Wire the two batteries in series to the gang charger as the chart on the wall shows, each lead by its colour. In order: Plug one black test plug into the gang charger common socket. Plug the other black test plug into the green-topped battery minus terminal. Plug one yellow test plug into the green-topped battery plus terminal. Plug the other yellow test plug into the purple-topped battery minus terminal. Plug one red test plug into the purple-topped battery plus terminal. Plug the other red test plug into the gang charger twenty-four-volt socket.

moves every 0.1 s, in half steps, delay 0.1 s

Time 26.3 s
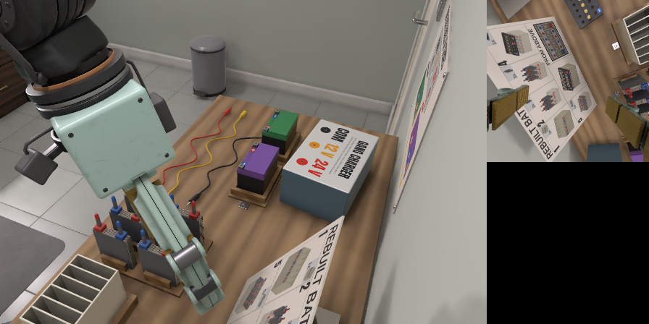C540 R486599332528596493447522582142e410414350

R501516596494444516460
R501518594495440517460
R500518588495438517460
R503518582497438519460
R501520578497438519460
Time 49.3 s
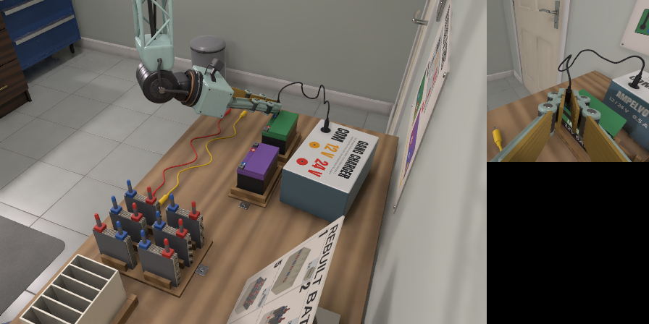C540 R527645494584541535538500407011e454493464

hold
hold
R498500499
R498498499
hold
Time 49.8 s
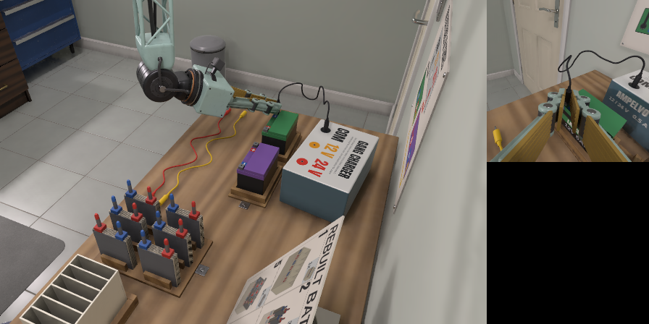C540 R527645494584542534538500407011e454492463

hold
R498498499500500500516
hold
hold
hold
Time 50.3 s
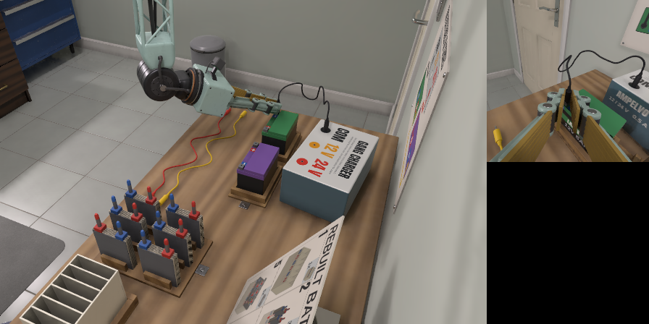C540 R527645494584543534538500408017e454491463

hold
hold
R495496496
R485490492499498502500
R465476491499500504500
R441462491498502509500
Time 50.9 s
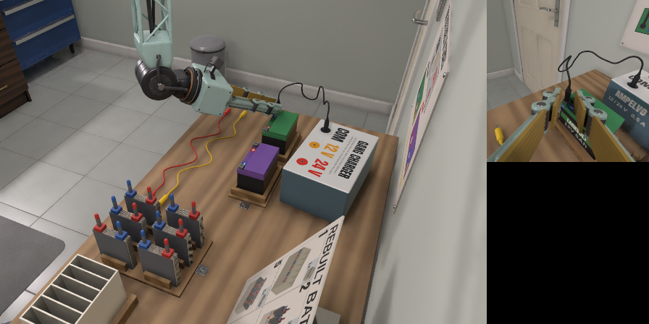C540 R525644493583543535538500408027e453490463

R430458498501514514500
R439466505506532524500
R454480516513548530500
R464490519519554533500
R474496520524554534500
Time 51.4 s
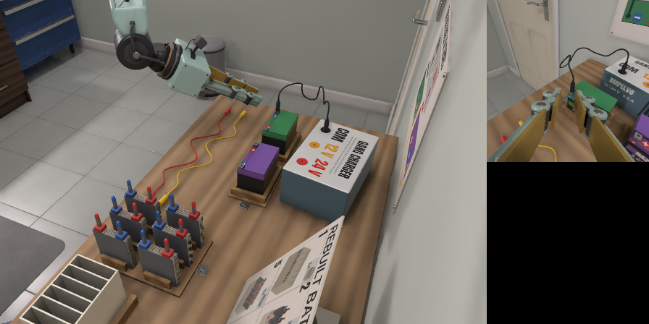C540 R512636494581554523521510403027e436473467

R481502518526554534500
R484502518528552532500
R486504519530548532500
R490504518533546532500
R492504515535546530500
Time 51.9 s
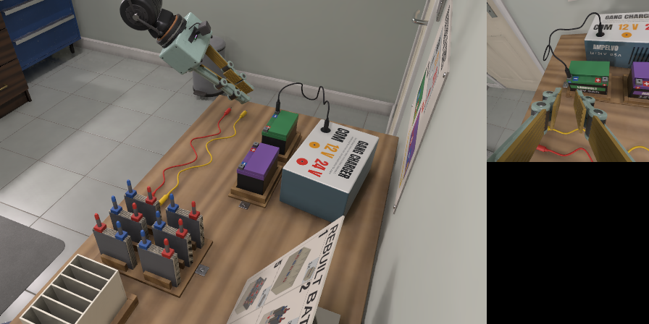C540 R507636498570571504471534410027e425463469

R492506515535544530500
R494508516536544532500
R495508517539544531500
R497510516539542531500
R497512516537542530500
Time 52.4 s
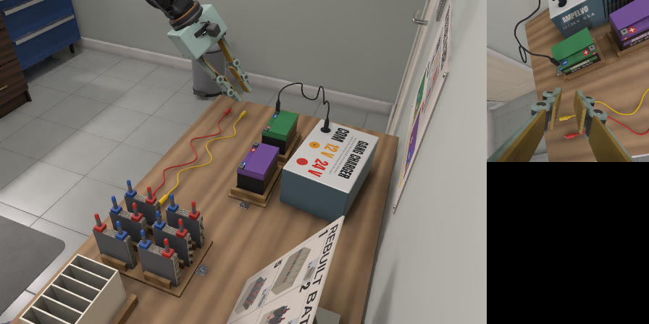C540 R505638503552585504430545445027e426459463

R497512513537542530500
R497514516540542530500
R498516514540542530500
R498520514539542531500
R498522517539542529500
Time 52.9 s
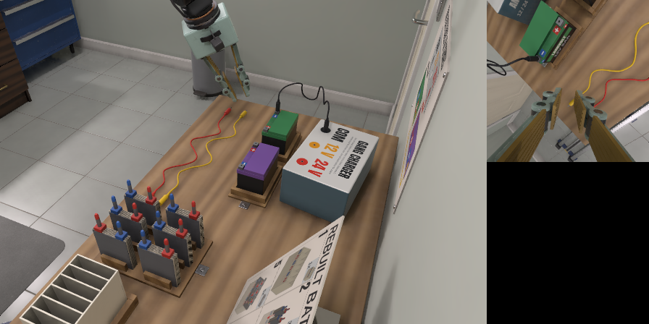C540 R504641508535592517407536492027e434459456

R500526518539544529500
R503530521540544527500
R503538521537540524500
R504546520530532521500
R504544517519520514500
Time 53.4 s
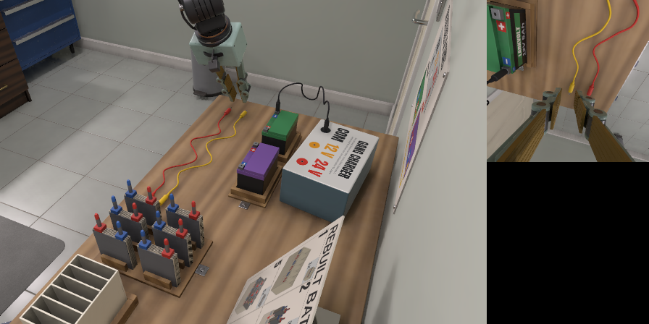C540 R504648513524590536408510537027e443465451

R502538510
R502524504503500503500
R500514500
hold
hold
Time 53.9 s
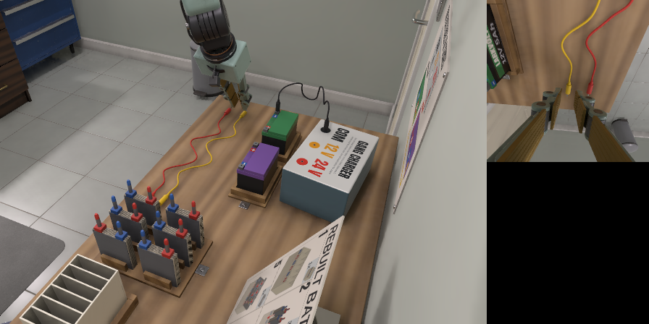C540 R505655516522588542411500546027e449473453

hold
R502510504
R503520508
R507534517
R510540519
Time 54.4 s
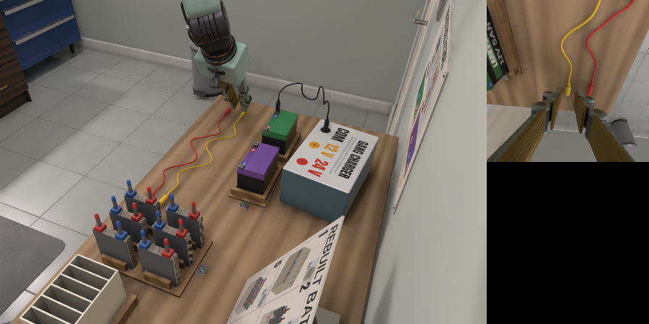C540 R505657517521588542411500546027e450474453

R510538519
R508530515
R505518510
R503512508
R502504504
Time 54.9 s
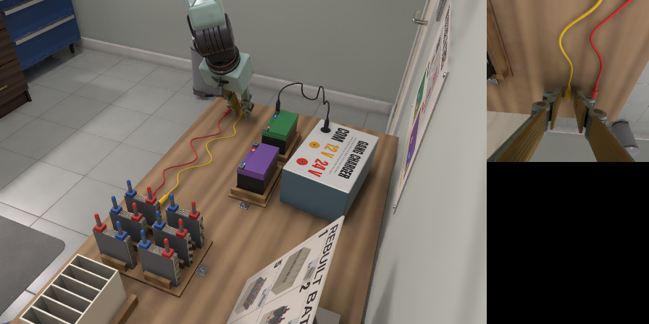C540 R507666521521588542411500546027e453483457

hold
hold
R500502500500500500490
R500502500500500500490
R500502500500500500490
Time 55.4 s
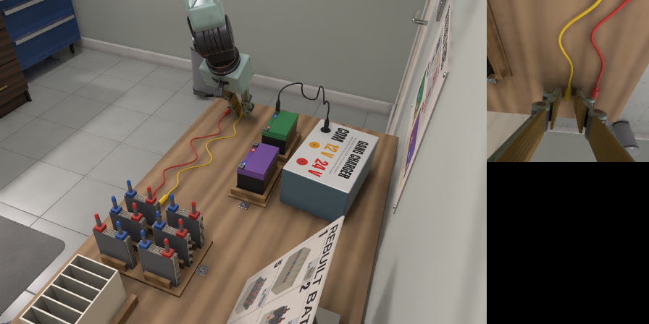C540 R507666522521588542411500546027e453483458

R500500500500500500482
hold
hold
R500498500
R500486500501500498500
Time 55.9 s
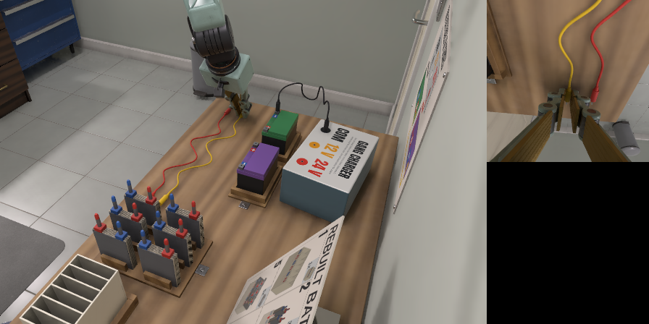C540 R507666521521588542411500546011e453483458

R501470496500498497500
R502444486494492492500
R504426477485482487500
R504426469475470480500
R502440464466462478500
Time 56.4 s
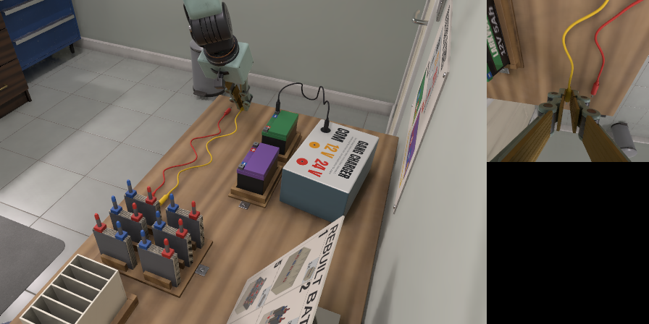C540 R508656519524588540409507540011e449474455

R503454463460460473500
R507458461457458470500
R506466460455458469500
R508468464455458469500
R509474465457458467500
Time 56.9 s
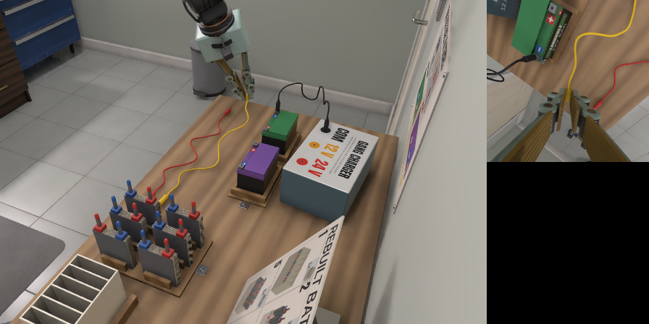C540 R508643509532592521406533498011e438462454

R502480459453458469500
R511476467455456466500
R508478464455458466500
R509482465457458465500
R509482465457458467500
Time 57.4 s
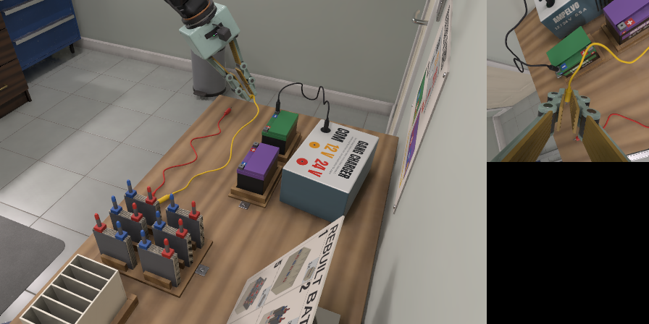C540 R510637500551586504427546449011e430459459

R508486464457456467500
R509486463458456469500
R509488463460454467500
R509488463462454467500
R510490461462452467500
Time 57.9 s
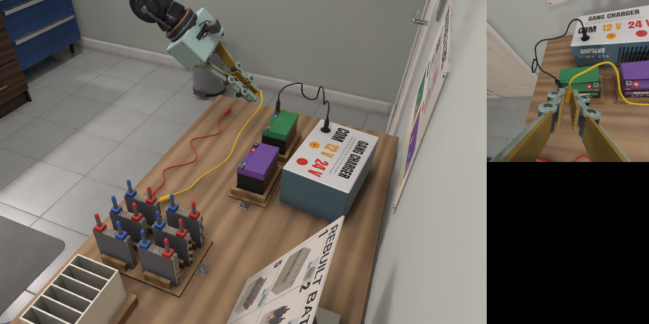C540 R512633491570571501467534412011e428461464

R511492460465450467500
R512500452470448468500
R516506448474446469500
R518518449483452474500
R518530458490462481500
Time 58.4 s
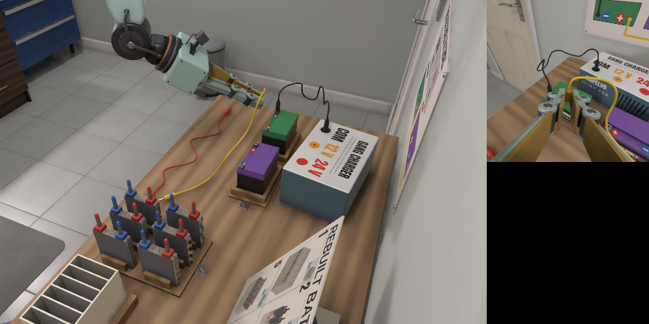C540 R515631479583553517515507401011e439469460

R515536471496478489500
R510532485500490494500
R507520495
R503510500
hold
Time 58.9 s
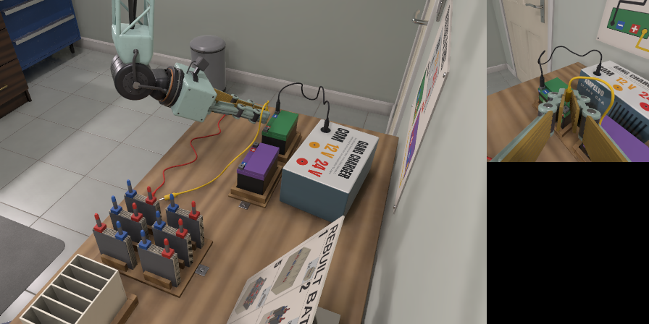C540 R518638472583547529533500406011e455481453

hold
hold
R500508500
R500514500
R501516498
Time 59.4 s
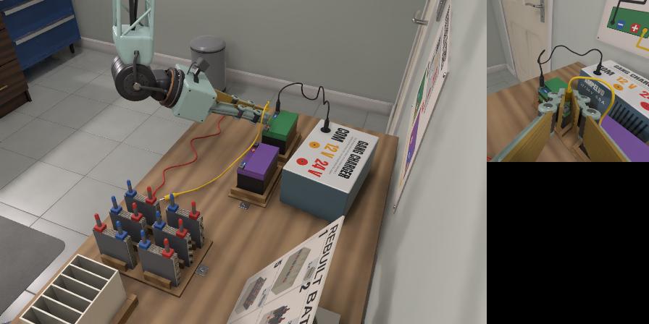C540 R518639472583547529533500406011e455482454

R500514500
R500514500
R500516500
R500516500
R500520500
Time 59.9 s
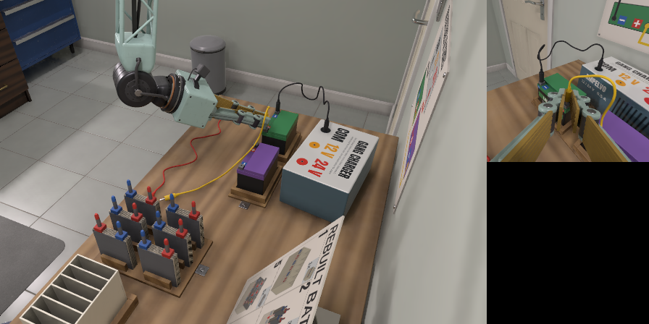C540 R518643473584547529533500406011e456486455

R500520500
R498522499
hold
hold
R500508500
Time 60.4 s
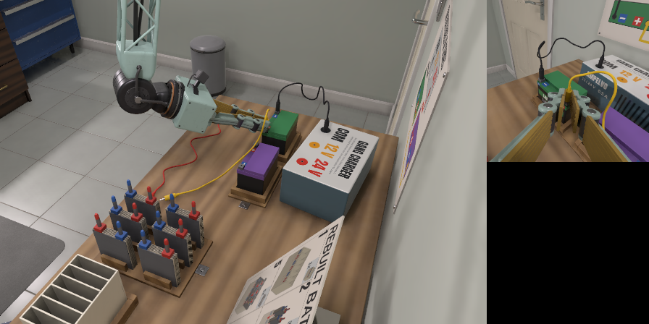C540 R518645472584545530533500406011e458490456

R500504500
hold
hold
R498500499
R498498499
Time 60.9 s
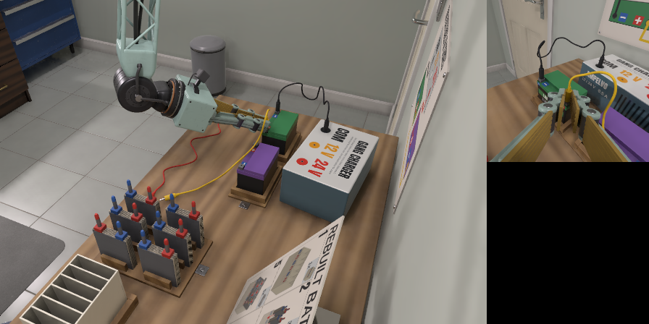C540 R518645473584546529533500406011e458489456

hold
hold
R500500500
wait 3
R500500500500500500516
hold
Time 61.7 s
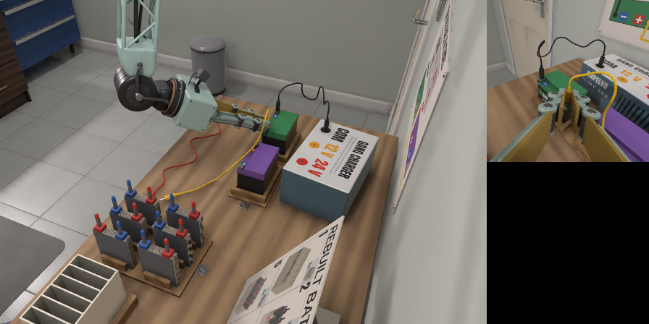C540 R518645473583547529533500406011e457488456

hold
hold
hold
hold
R496496499
R487488494499500502500
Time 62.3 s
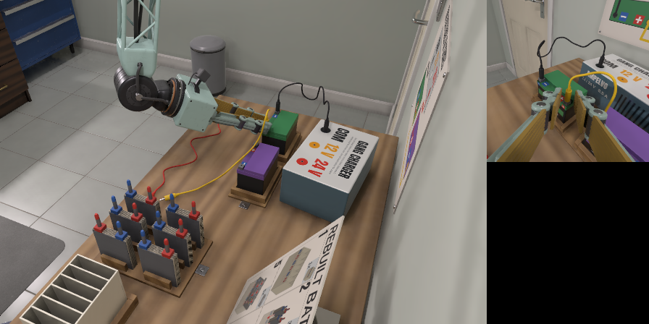C540 R518645473583547529533500406027e457488456

R469478484497500503500
R446466471496498507500
R431460461494498513500
R429466451490500526500
R431476448488500538500
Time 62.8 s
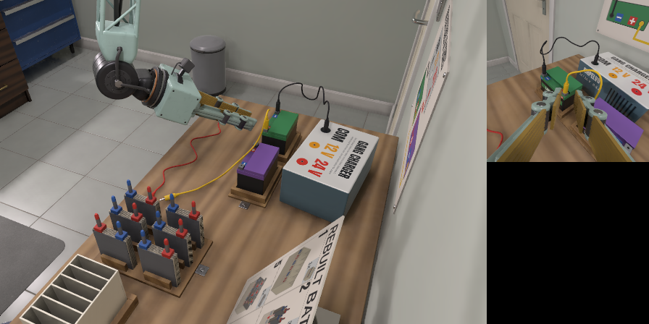C540 R506638466580553528534499406027e453478453

R437486448486500543500
R444494451485500548500
R450500454484500552500
R456502456482500554500
R460504460484498552500
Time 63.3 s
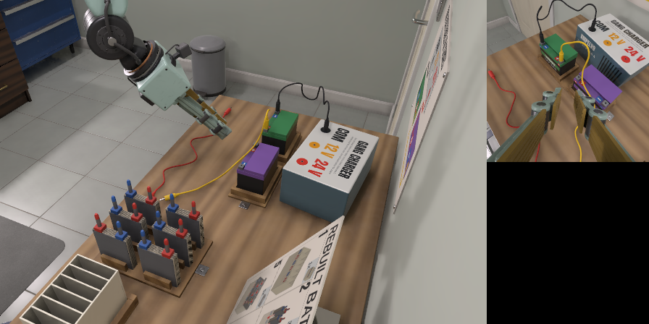C540 R491636454555581521533501406027e441452436

R465508464484496552500
R468512461481496552500
R466514463479494554500
R469516465478494552500
R471520464477494554500
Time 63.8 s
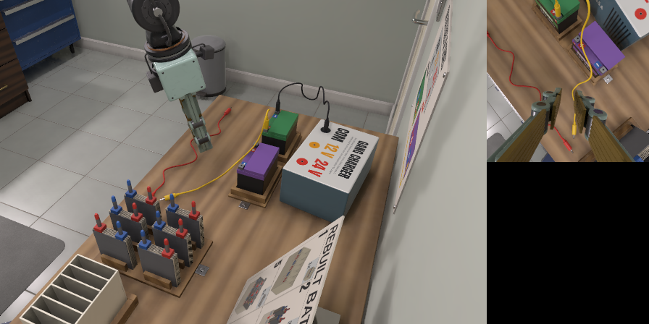C540 R481639445516598509536502407027e438442423

R471526464475492553500
R469536462473492556500
R469544462471490554500
R471552467473492549500
R474556472480494538500
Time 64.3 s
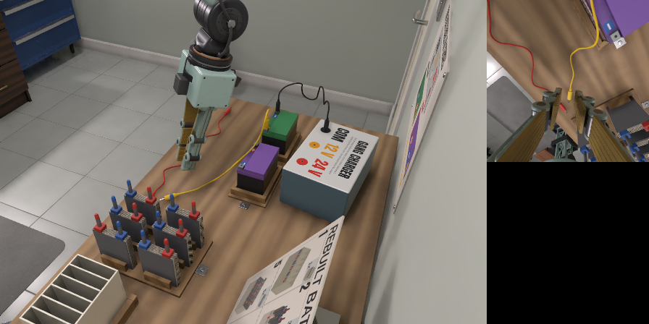C540 R473647436471595487542501409027e452456425

R482546481487498524500
R489534491
R494516498497500503500
hold
hold
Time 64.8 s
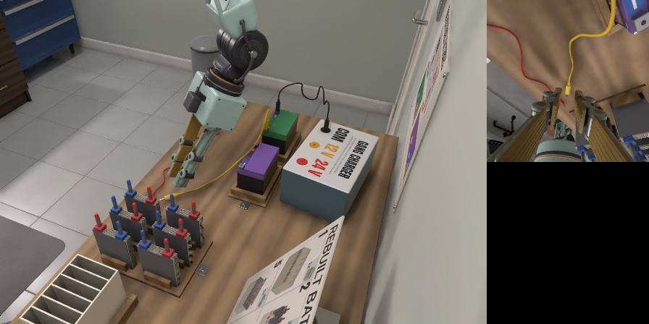C540 R469656433457588479543500410027e463473429

hold
R495510496
R491520495
R484534491
R481540491501498498500
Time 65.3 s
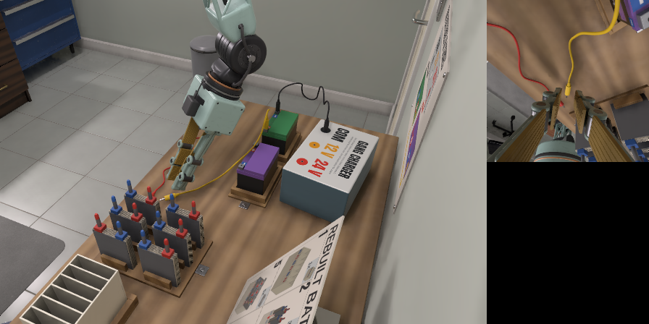C540 R468658432457588479543500410027e464474430

R481540491
R485530492
R490520494
R494512498
R498506499
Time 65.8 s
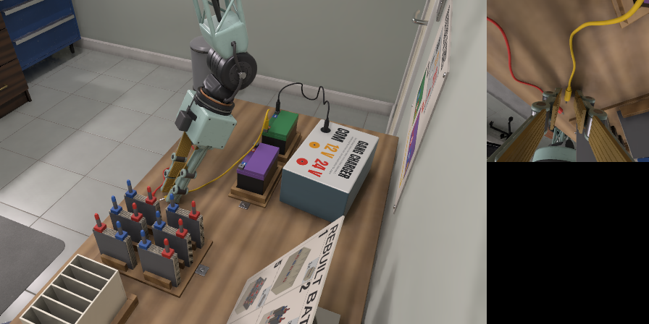C540 R464666430458588479544500410027e467479431

R500502500
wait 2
R500502500500500500490
R500502500500500500490
R500502500500500500490
R500502500500500500481
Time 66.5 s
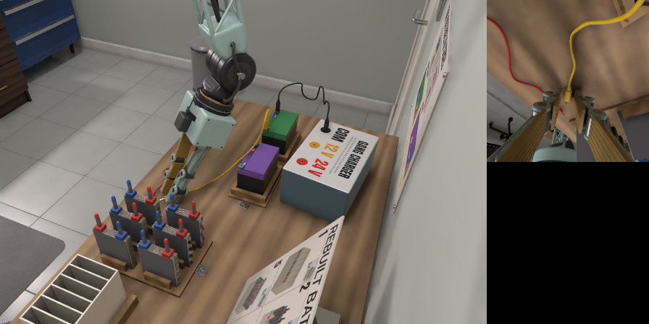C540 R464666430458588479544500410019e467479431

R500500500
hold
hold
hold
R500492500
R502480501
